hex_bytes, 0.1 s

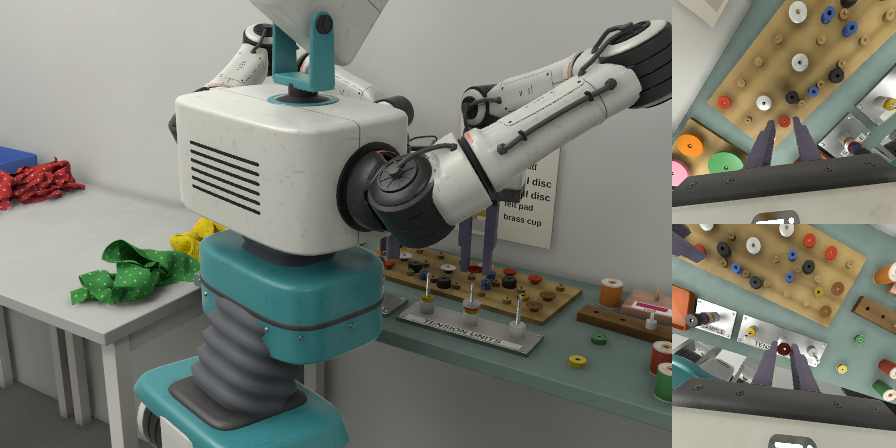R 228 477 1185, 0 100 0, 92 0 -38, 24. L 105 535 1408, 1 100 0, 23 0 -97, 33. Base. Camera 585, 0 33 95, 100 0 0

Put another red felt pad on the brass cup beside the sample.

7E7801819800800800DE17FF7FD81C800800800BDD800800800
